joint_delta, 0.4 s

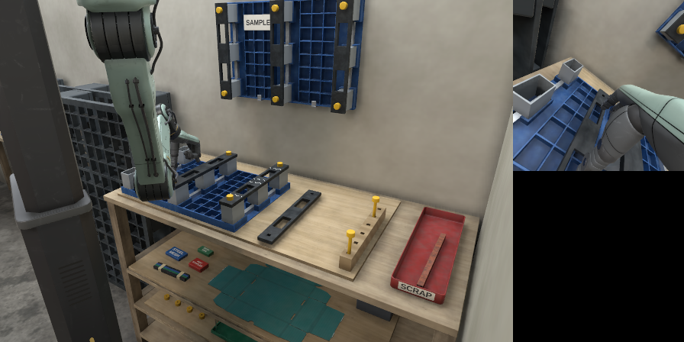R joints -66 13 101 -25 -85 39, 374 478 903, 0 0 -100, 92 38 0, 82, tips 19 -13 147, 20 125 148, 8 52 90, -13 49 79. Torso joints 705. Base. Camera -136 -790 1447, 51 76 -40, 83 -56 -3

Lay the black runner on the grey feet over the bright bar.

R501487453497555525499t500500500i500500500m500499501r500500500 B500500500
